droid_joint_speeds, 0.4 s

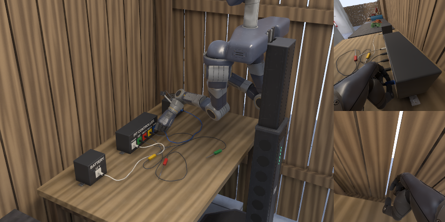R joints 1 -15 13 116 -34 -75 98, 354 -401 133, 47 -8 -88, -17 -98 0, 11, tips 17 29 106, 17 66 108, 7 43 74, -10 40 66, -21 39 59. L joints -64 34 47 52 -70 -84 143, 491 56 33, 46 7 -89, 13 -99 -1, 0, tips 16 -36 106, 18 -56 109, 6 -44 63, -10 -43 56, -22 -42 51. Torso joints 713. Base. Camera -502 1583 1048, 47 -77 -44, -86 -51 -1

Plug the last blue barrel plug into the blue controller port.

[0.00, -0.01, 0.00, 0.02, 0.00, 0.00, 0.00, 0.88, 0.000, 0.000, 0.000, 0.000, 0.000, 0.000, 0.000, 0.000, 0.000, 0.000, 0.000, 0.000, 0.000, 0.000, 0.000, -0.16, -0.11, 0.09, 0.19, 0.03, 0.03, -0.09, 1.00, 0.000, 0.000, 0.000, 0.000, 0.000, 0.000, 0.000, 0.000, 0.000, 0.000, 0.000, 0.000, 0.000, 0.000, 0.000, -0.002, 0.001, 0.000, 0.000]
